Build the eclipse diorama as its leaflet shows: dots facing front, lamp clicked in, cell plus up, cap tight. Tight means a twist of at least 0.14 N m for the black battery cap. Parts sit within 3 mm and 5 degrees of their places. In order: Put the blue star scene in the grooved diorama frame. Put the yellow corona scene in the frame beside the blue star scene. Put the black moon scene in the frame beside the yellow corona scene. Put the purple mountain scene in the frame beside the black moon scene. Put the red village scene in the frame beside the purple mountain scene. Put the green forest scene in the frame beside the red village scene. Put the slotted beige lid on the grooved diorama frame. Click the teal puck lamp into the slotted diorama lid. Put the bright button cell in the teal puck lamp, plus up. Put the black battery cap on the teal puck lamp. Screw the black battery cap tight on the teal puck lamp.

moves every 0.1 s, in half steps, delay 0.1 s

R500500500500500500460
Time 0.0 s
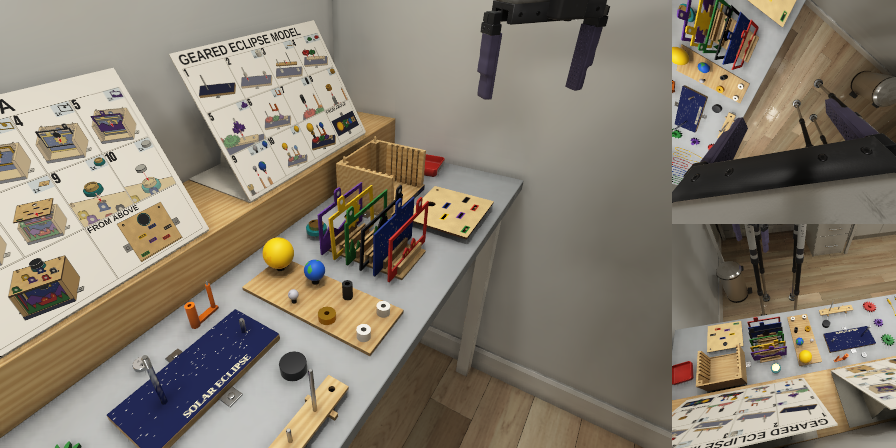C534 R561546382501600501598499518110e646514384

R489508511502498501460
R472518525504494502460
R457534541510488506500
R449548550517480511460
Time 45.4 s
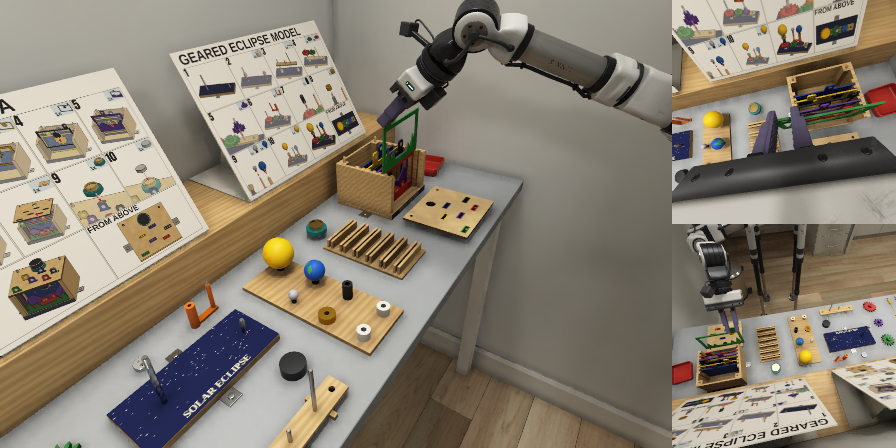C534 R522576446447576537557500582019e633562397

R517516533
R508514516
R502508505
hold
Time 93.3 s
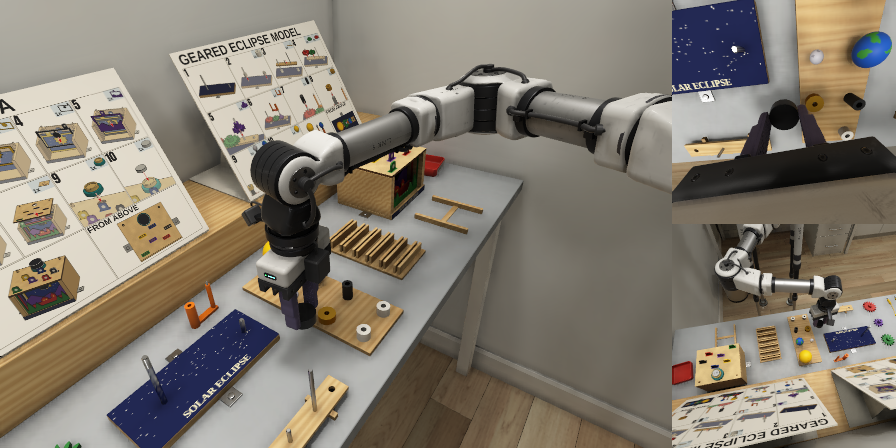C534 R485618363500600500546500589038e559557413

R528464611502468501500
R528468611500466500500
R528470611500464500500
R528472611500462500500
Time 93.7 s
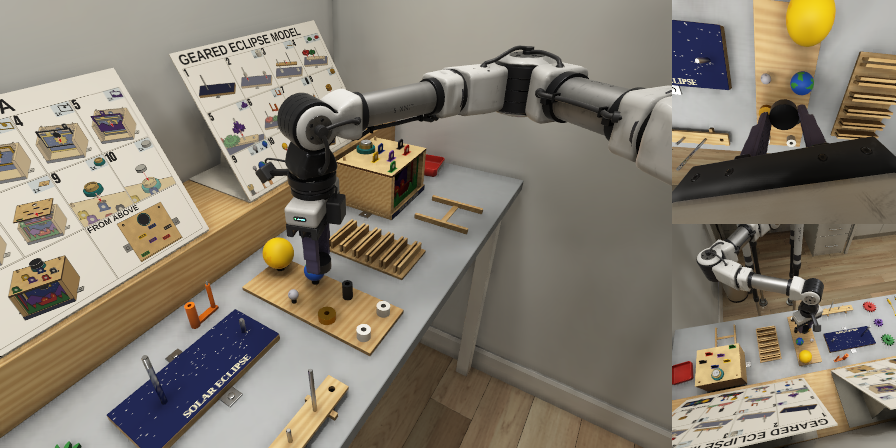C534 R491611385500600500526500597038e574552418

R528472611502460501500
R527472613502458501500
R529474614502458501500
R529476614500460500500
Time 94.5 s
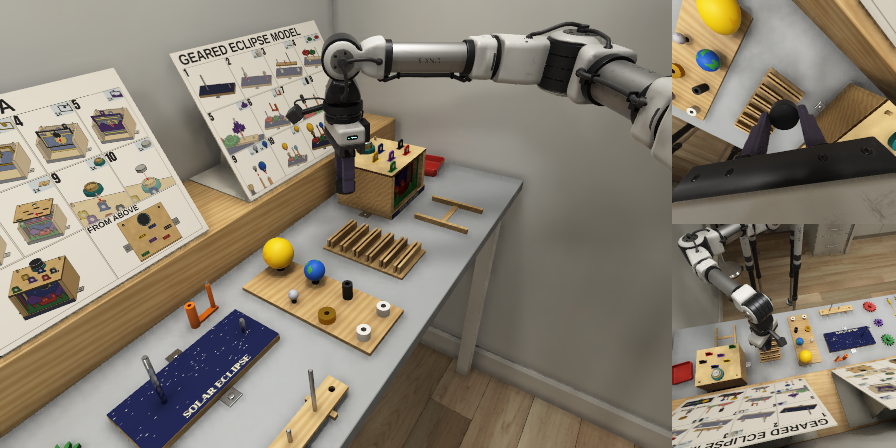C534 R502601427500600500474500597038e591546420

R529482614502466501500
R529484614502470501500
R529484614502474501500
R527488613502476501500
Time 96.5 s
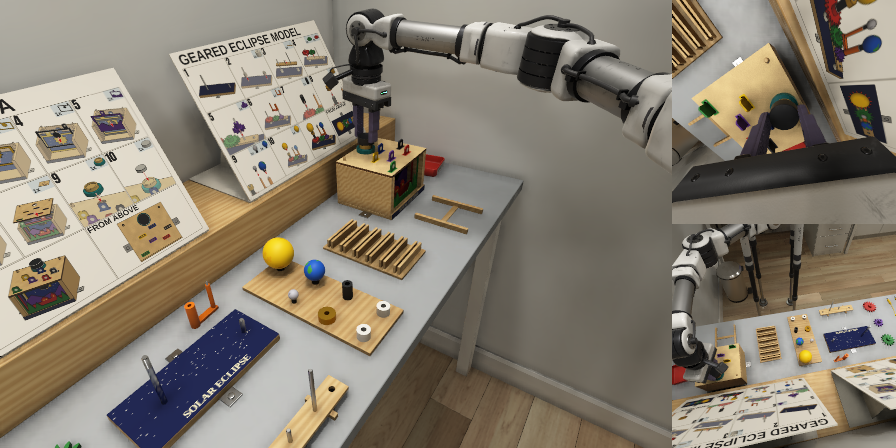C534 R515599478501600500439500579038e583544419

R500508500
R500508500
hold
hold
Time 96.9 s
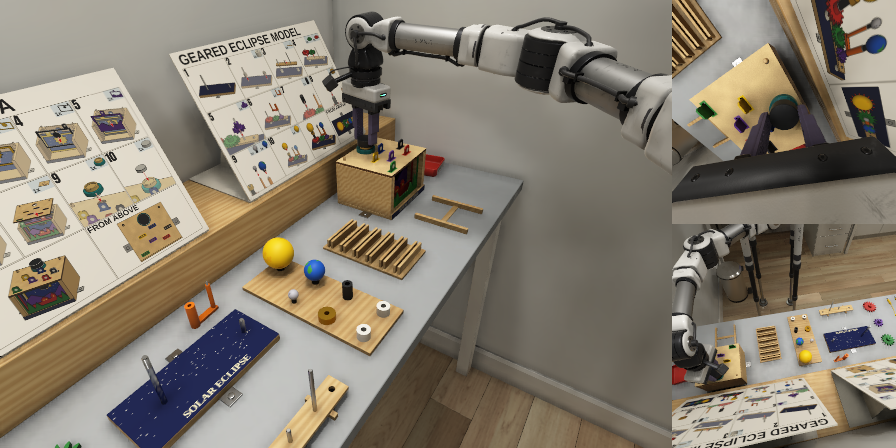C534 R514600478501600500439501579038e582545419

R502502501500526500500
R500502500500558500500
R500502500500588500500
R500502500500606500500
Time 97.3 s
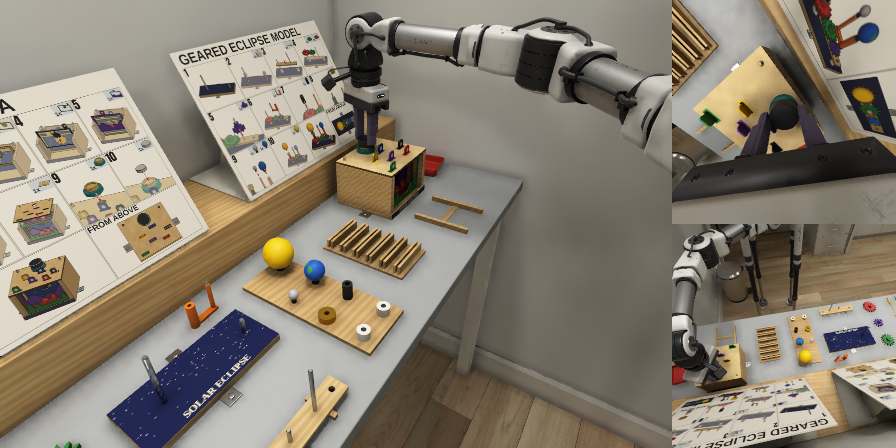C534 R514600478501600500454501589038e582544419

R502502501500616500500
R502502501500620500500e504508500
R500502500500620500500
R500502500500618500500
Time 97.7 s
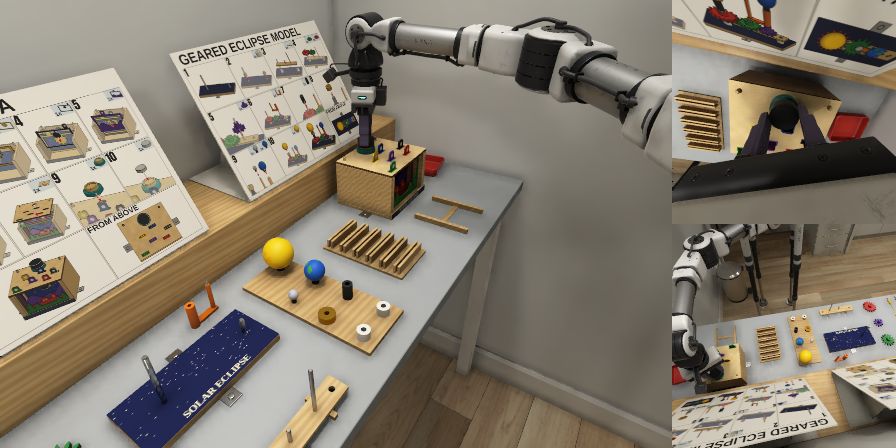C534 R514600478501600500518500598038e582545419

R500502500500618500500
R500502500500618500500
R500502500500620500500
R500502500500620500500
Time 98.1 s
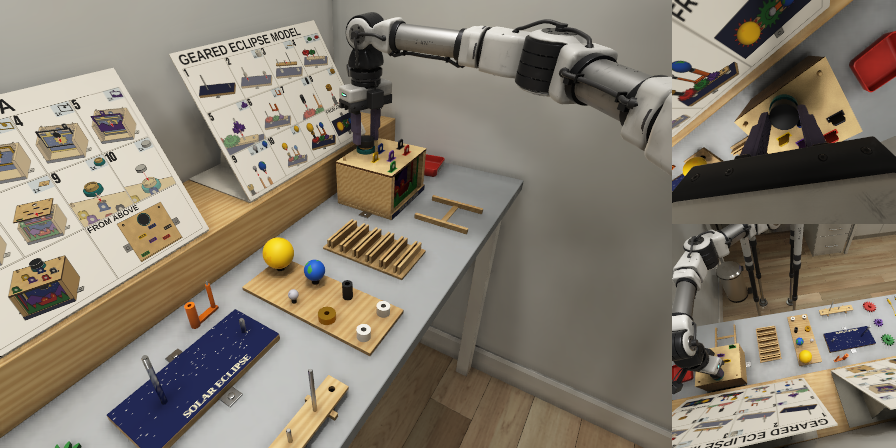C534 R514600478501600500585499553038e582545419

R500502500498618499500
R500502500498618499500
R500502500500618500500
R500502500500620500500
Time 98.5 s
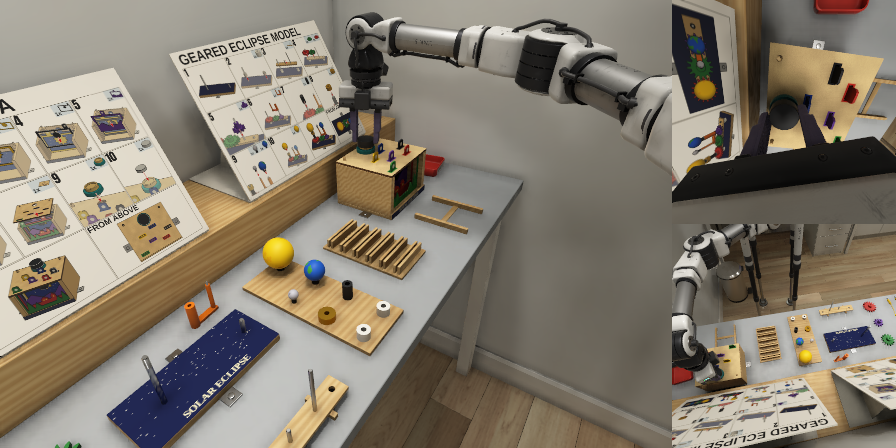C534 R515600478501600500594499465038e582545419

R500502500499620502500
R500502500497620501500e497508501
R500502500498618499500
R500502500498616499500
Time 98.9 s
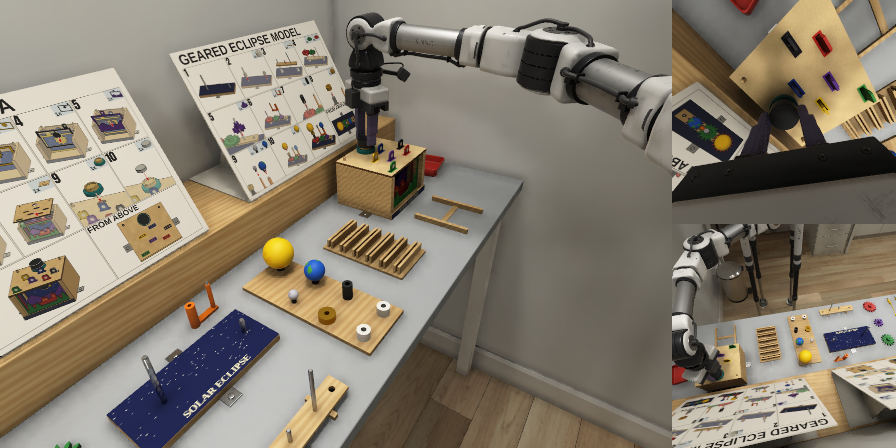C534 R515600478501600500537500407038e583545420

R500502500500600500500
R500502500500580500500
R499502502500546500500
hold
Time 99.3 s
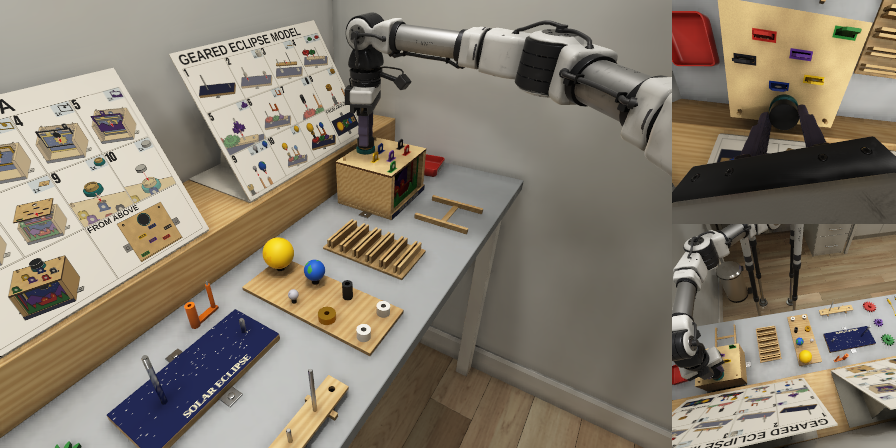C534 R515600478501600500469501405038e582546420

hold
hold
R500502500500500500514
R500502500500500500509
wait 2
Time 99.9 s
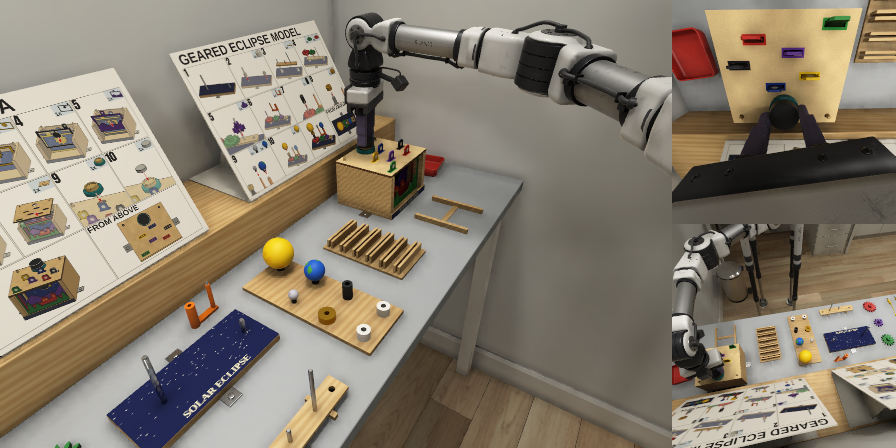C534 R515600478501600500461501408038e582546419

hold
hold
hold
hold
R500500500500486500500
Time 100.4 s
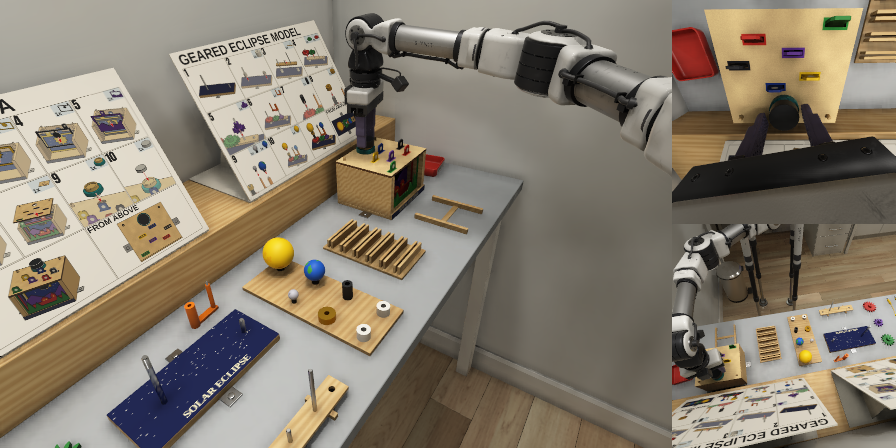C534 R515601478501600500462500408047e582546420

R500500500500460500500
R500500500500428500500
R500500500500402500500
R500500500500386500500
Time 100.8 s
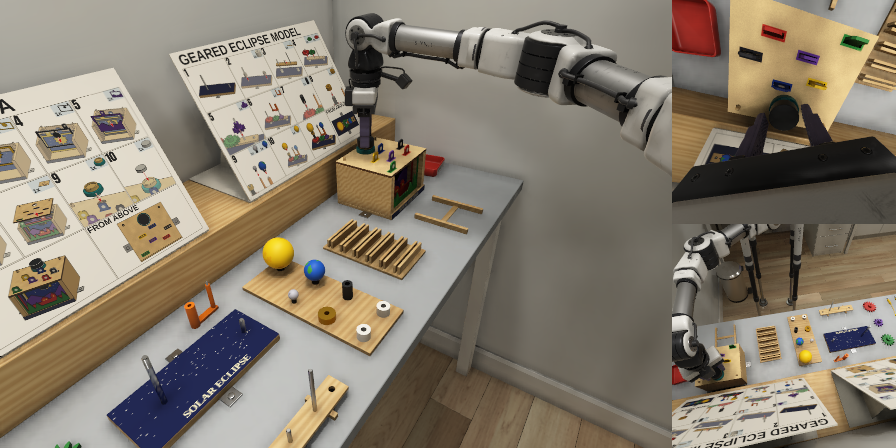C534 R515601478501600500495500400047e582546419

R500500500502382501500
R500500500502382501500
R500500500500382500500
R499500502500380500500
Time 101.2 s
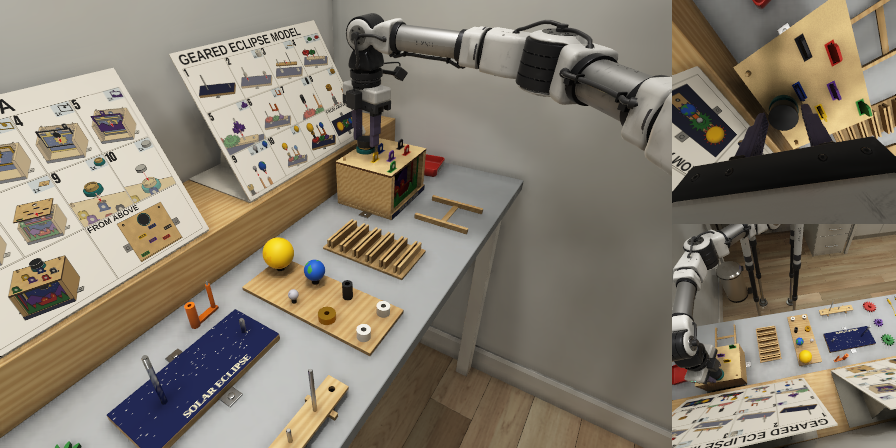C534 R515601478501600500569500428047e583545420

R498500499500380500500
R500500500502380501500
R500498500502380501500
R500500500500382500500
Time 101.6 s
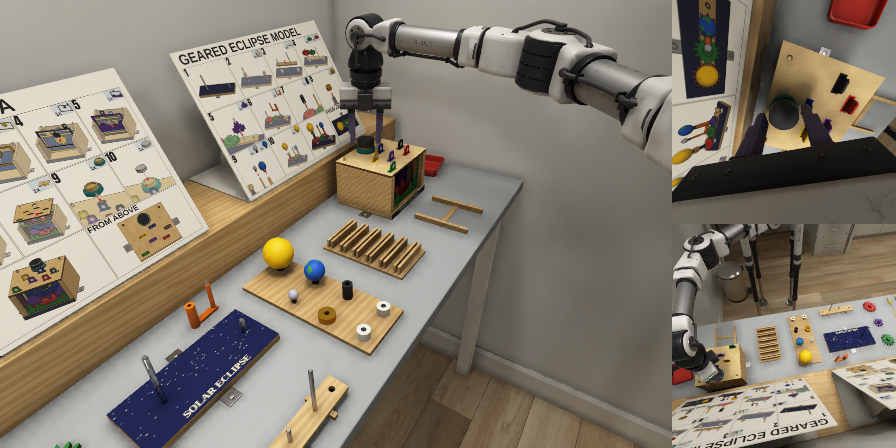C534 R514601478501600500600499502047e582545419

R500500500500382500500
R500500500500382500500
R500500500502380501500
R500500500502380501500
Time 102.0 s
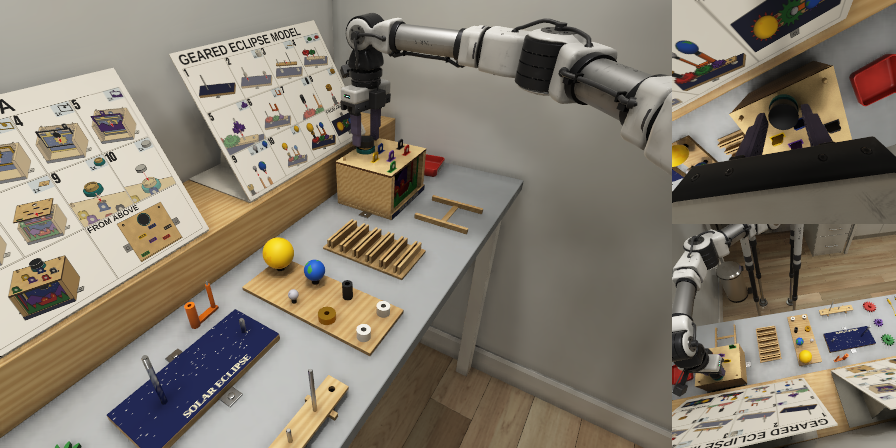C534 R515600478501600500574500567047e582545419

R500500500502380501500
R500500500500382500500
R500500500501382498500
R500500500501380498500
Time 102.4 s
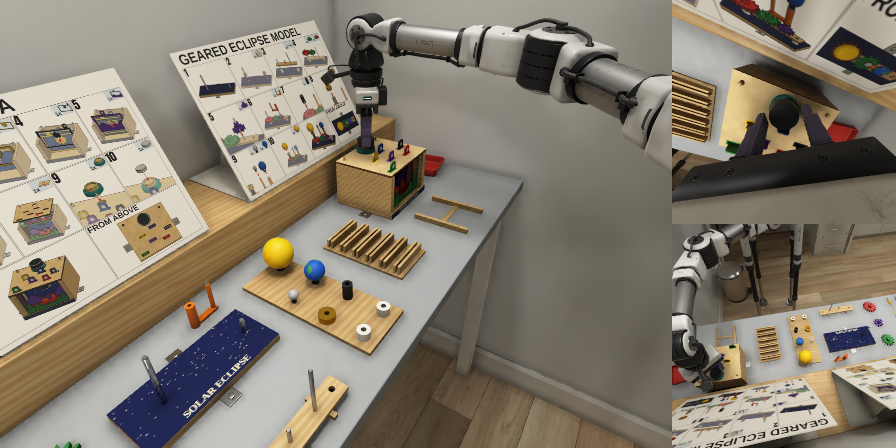C534 R514600478501600500490500600047e583545420

R500500500502380501500
R500500500500382500500
R502500501500382500500
R500498500500380500500
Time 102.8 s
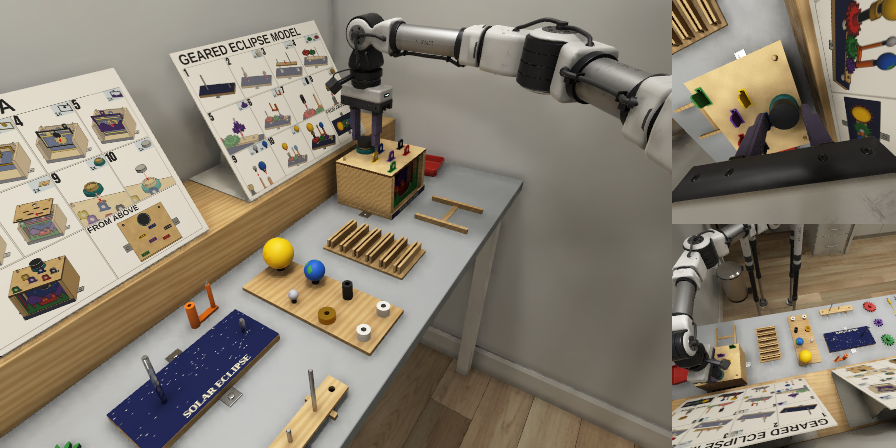C534 R515600478501600500420501560047e583545420

R500500500500380500500
R500500500500382500500
R500500500500382500500
R500500500502390501500
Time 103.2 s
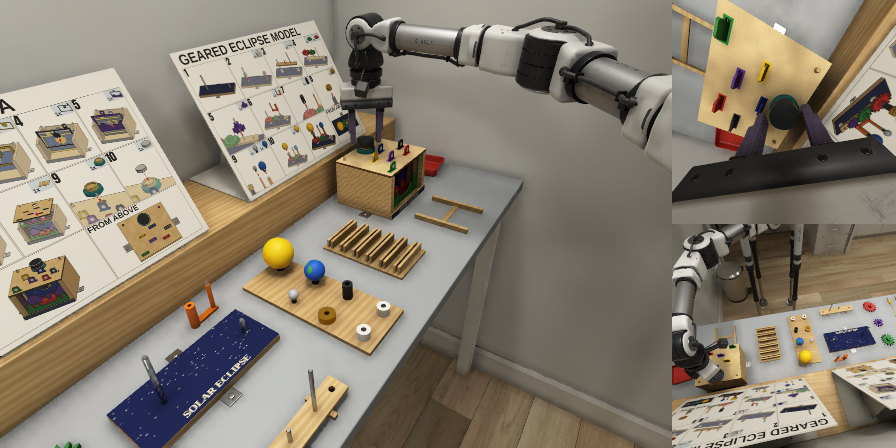C534 R515600478501600500402501482047e582544419

R500500500502408501500
R500500500500438500500
R500500500501470498500
hold
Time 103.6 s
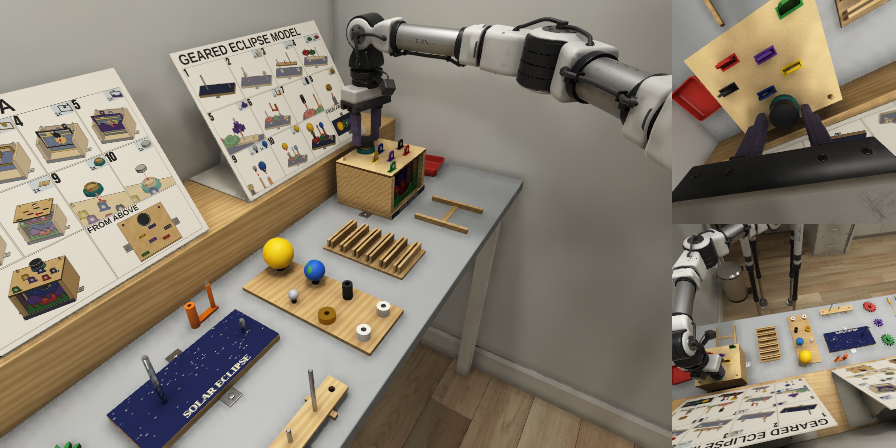C534 R515600478500600500425500434047e583544420

hold
R500500500500500500500
hold
R500500500
R500500500500500500460
R500500500500500500460
R500500500500500500460
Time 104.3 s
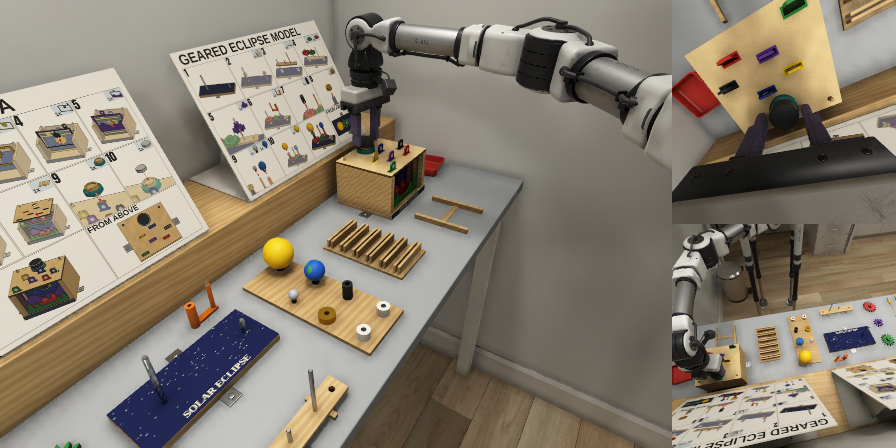C534 R514600478501600500427501431047e583544419

hold
R500500500500500500461
hold
R500500500500506500500
R500500500499528502500
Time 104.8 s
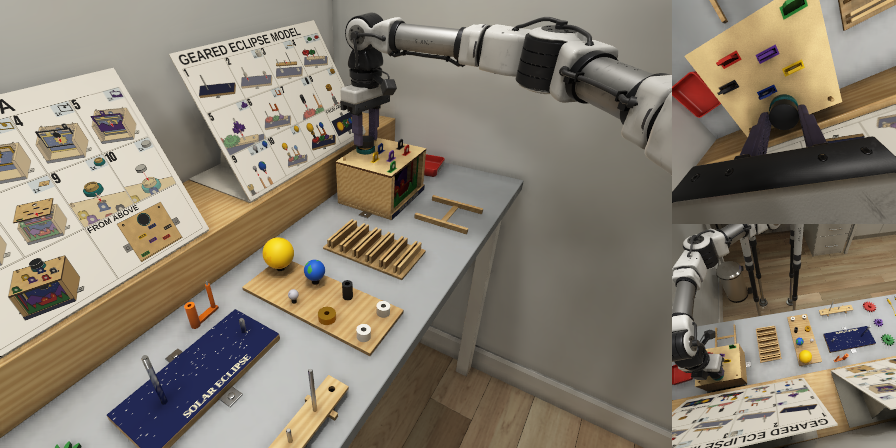C534 R514600478501600500427501431039e583544419

R500500500499556502500
R500500500500586500500
R500500500498606499500e493506501
R500500500497616501500
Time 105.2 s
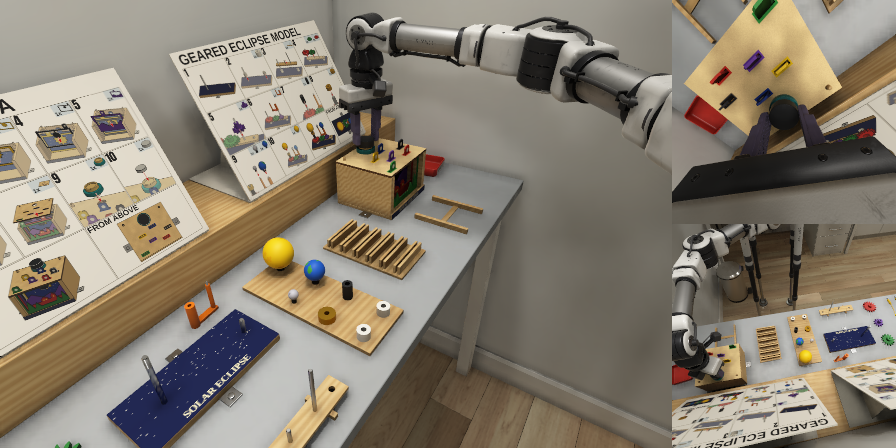C534 R514600478501600500408501460039e583544419

R500500500499620502500
R500500500500620500500
R499500502500620500500
R499500502500618500500
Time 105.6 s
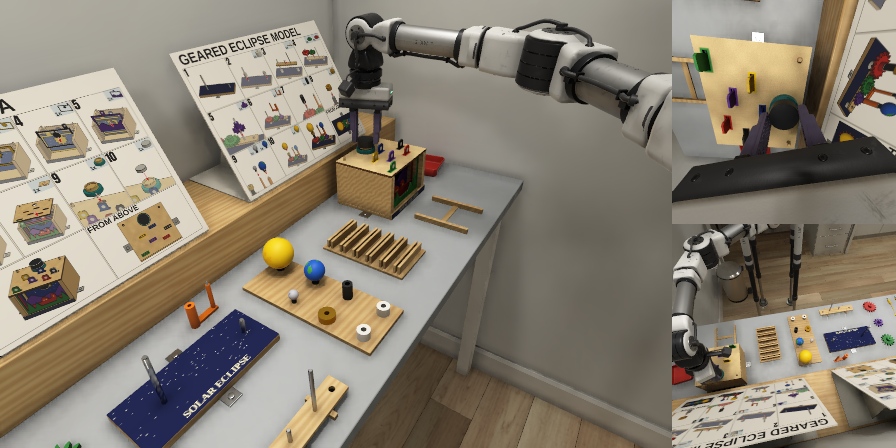C534 R514600478501600500408501539039e582545420

R500500500500618500500
R500500500500618500500
R500500500500620500500
R500500500500620500500
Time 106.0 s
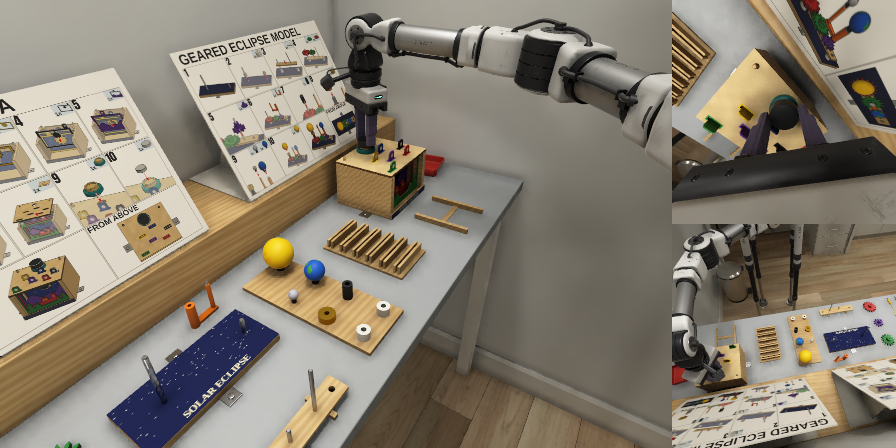C534 R514600478501600500466501594039e582545419

R500500500500620500500
R500500500500618500500
R500500500500618500500
R500500500500620500500
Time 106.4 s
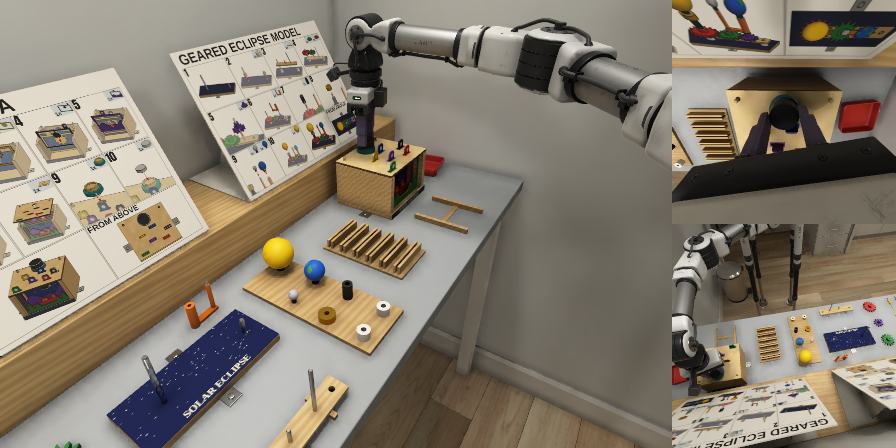C534 R514600478501600500537500593039e582545419

R500500500500620500500e503506499
R500500500500620500500
R500500500500618500500
R500500500500620500500
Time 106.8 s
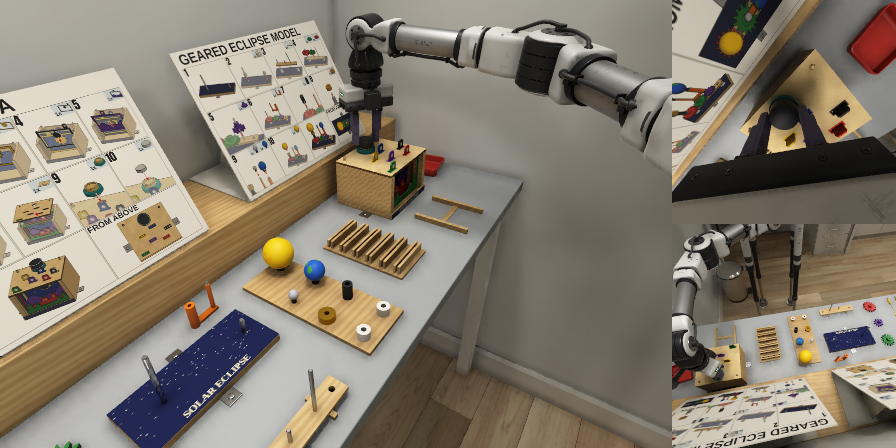C534 R514600478501600500597499526039e582546419

R502500501500620500500
R500500500498620499500
R500500500498618499500
R500500500500618500500e499506502
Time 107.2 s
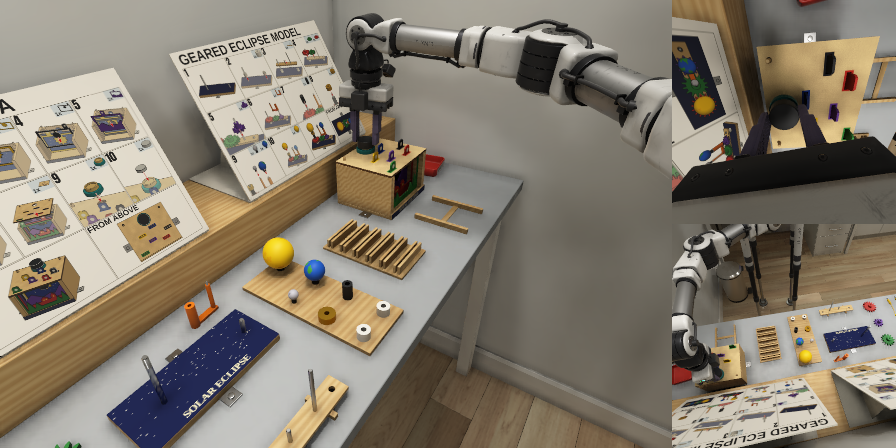C534 R514601478501600500584500446039e583545419

R500500500500620500500
R500500500500620500500
R500502500498616499500
R500500500498600499500
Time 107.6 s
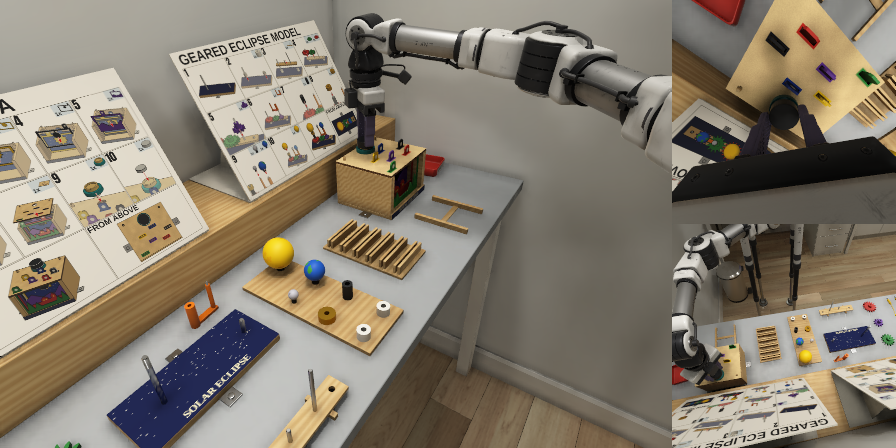C534 R514601478501600500518500402039e583546420

R500500500500580500500
R500500500500546500500
R500500500499518502500
hold
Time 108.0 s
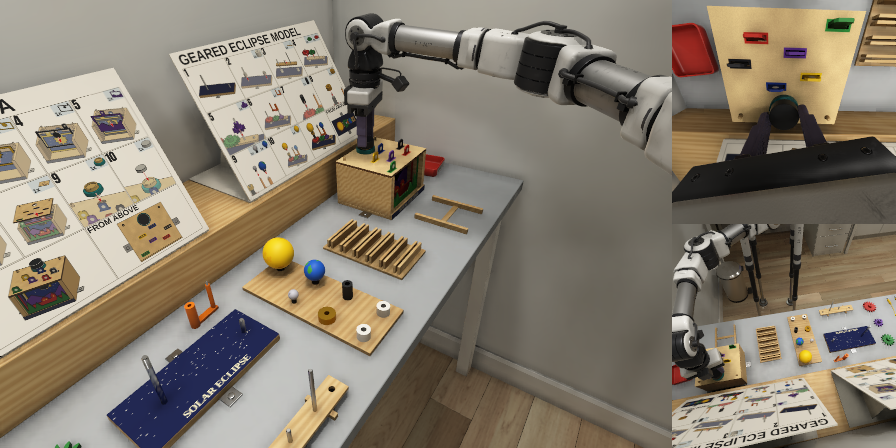C534 R514601478501600500463501407039e582546419

R500500500500500500500
hold
R500500500500500500514
R500500500500500500508
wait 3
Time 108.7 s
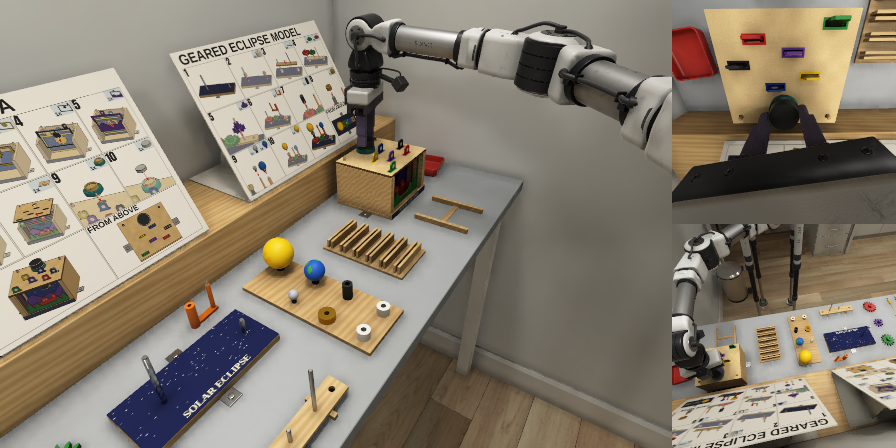C534 R514601478501600500462500408039e582546419

hold
R500500500500486500500
R500500500500460500500
R500500500500428500500
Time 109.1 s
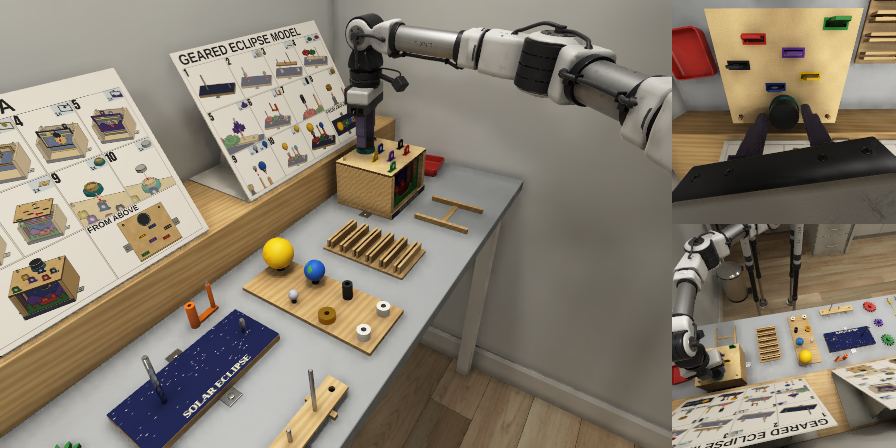C534 R514601478501600500462500407047e582546419

R500500500502402501500
R500500500502386501500
R502498501500382500500
R500498500500382500500
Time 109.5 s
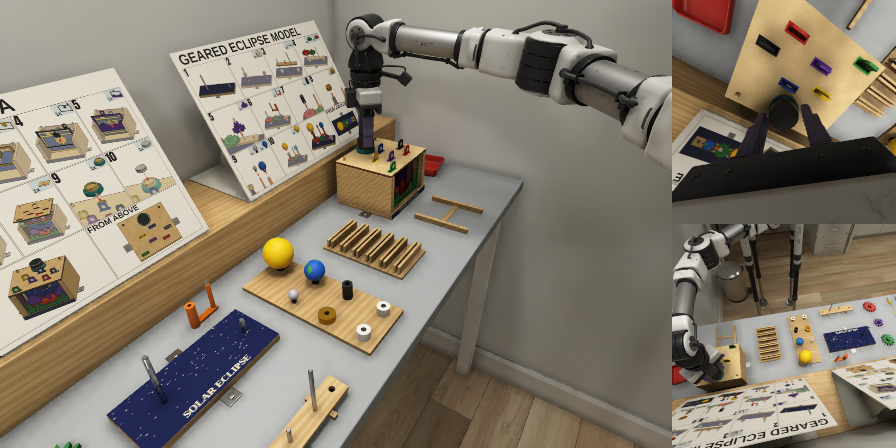C534 R514601478501600500525500403047e583546420

R500500500500382500500
R500500500502380501500
R500500500502380501500
R500500500502380501500
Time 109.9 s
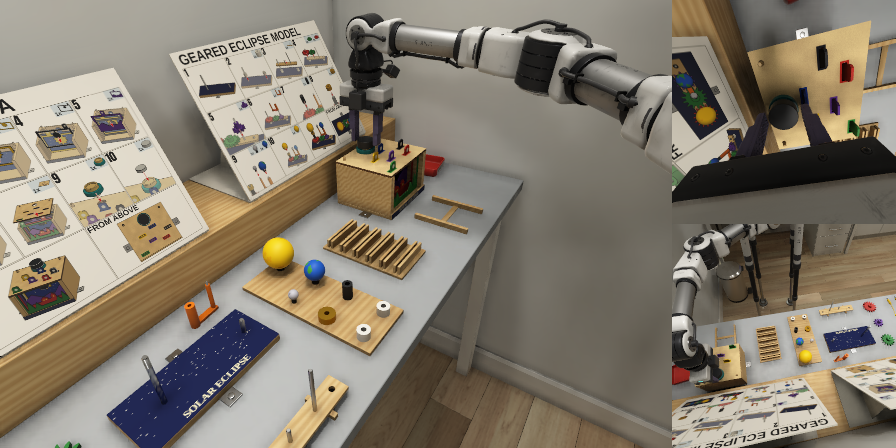C534 R515600478501600500588499452047e582545420

R500500500501382498500
R500500500501382498500
R498500499500382500500
R500500500499380502500
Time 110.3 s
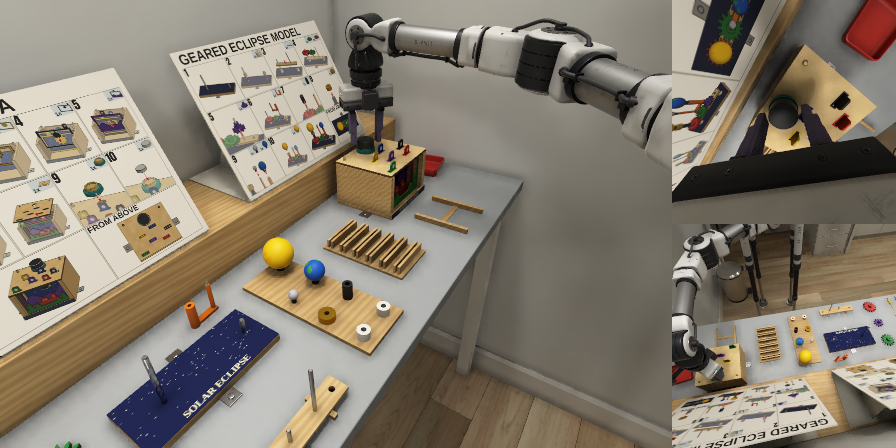C534 R515600478501600500597499522047e582545419

R499500502502380501500
R500500500502380501500
R500500500500382500500
R500500500500382500500
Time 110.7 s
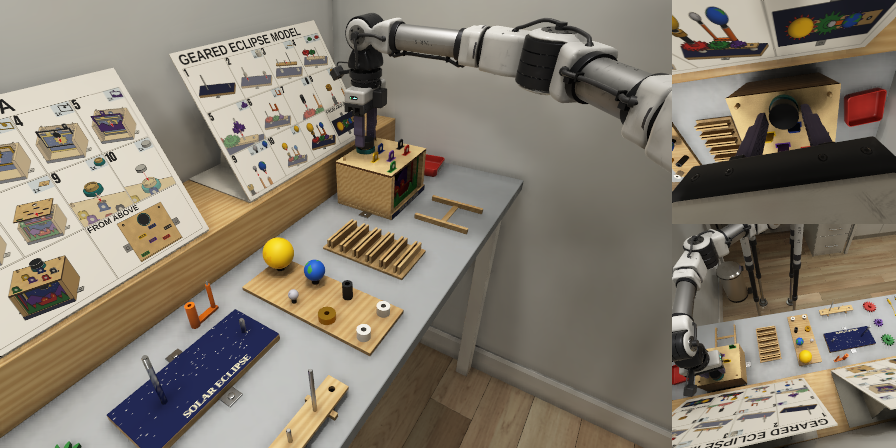C534 R514600478501600500540499592047e583545420

R500500500500382500500
R500500500502380501500
R500500500500380500500
R500500500500382500500
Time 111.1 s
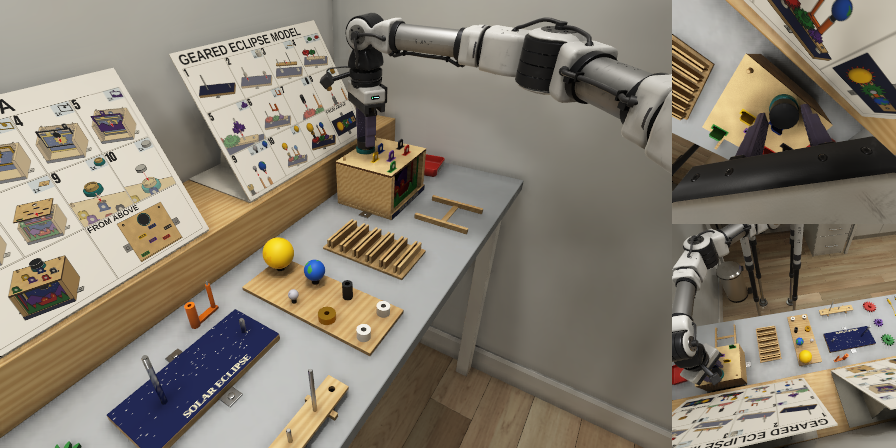C534 R514600478501600500460500592047e582544419

R500500500500382500500
R502500501502382501500
R500500500502380501500
R500498500503380499500
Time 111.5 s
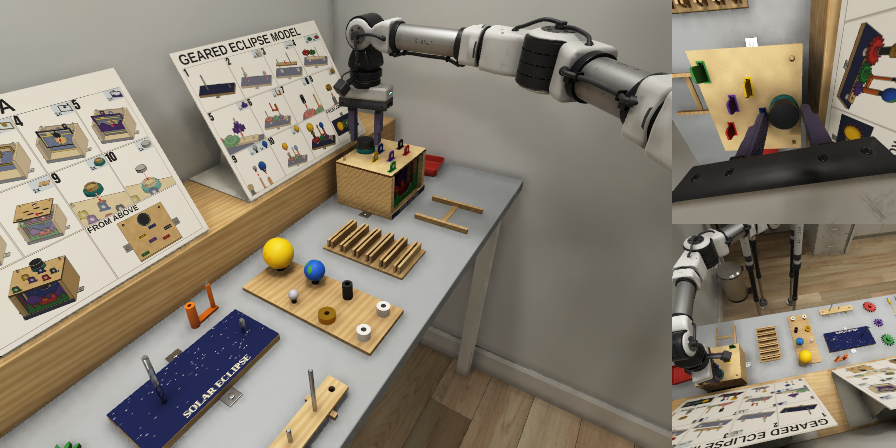C534 R514600478501600500410501543047e583544419

R500500500501380498500
R500500500501392498500
R500500500500410500500
R500500500500438500500
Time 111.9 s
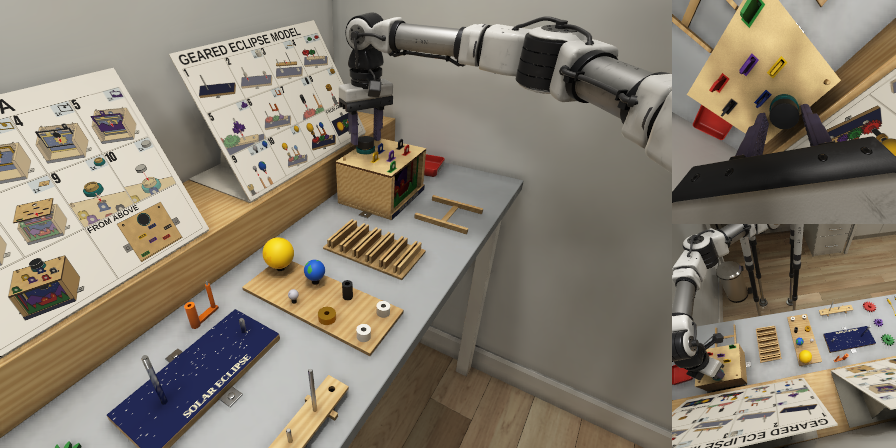C534 R515600478501600500411501455047e582544419

R500500500500468500500
R500500500
hold
hold
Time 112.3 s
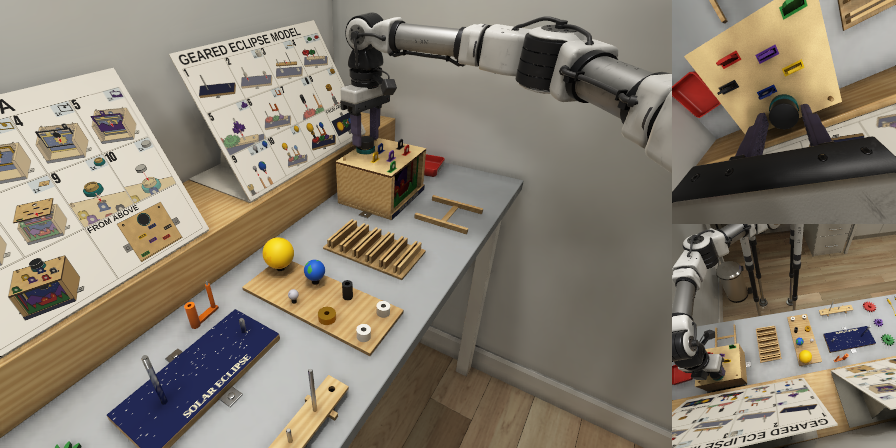C534 R514600478501600500428501431047e582544419

R500500500500502500460
R500500500500500500460
R500500500500500500460
R500500500500500500460
hold
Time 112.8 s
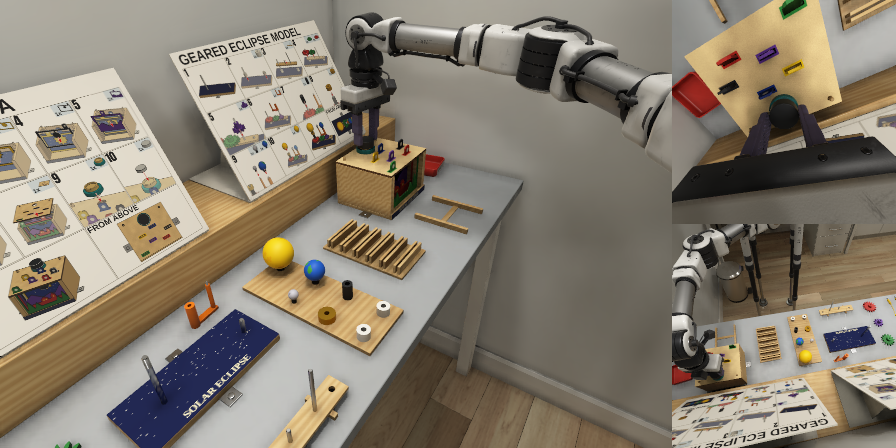C534 R514600478501600500427501431038e582544419

hold
R500500500500516500500
R500500500500542500500
R500500500500572500500e503508499
R500500500500596500500
